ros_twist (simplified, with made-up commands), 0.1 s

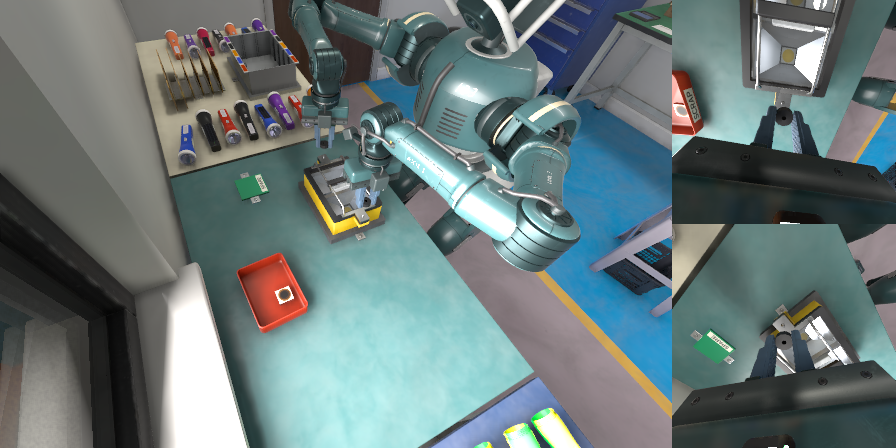R 376 -108 136, 0 0 -100, -89 45 0, 22. L 374 115 136, 1 0 -100, -100 9 0, 22. Base. Camera 677 506 690, -30 -52 -80, -90 44 5

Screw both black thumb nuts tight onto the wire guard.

right_twist: {linear: {x: 0.001, y: -0.006, z: -0.098}, angular: {x: 0.00, y: 0.00, z: 0.00}}
right_gripper: {position: 0.000}
left_twist: {linear: {x: 0.009, y: 0.007, z: -0.098}, angular: {x: 0.00, y: 0.00, z: 0.00}}
left_gripper: {position: 0.000}
cmd_vel: {linear: {x: 0.000, y: 0.000}, angular: {z: 0.00}}
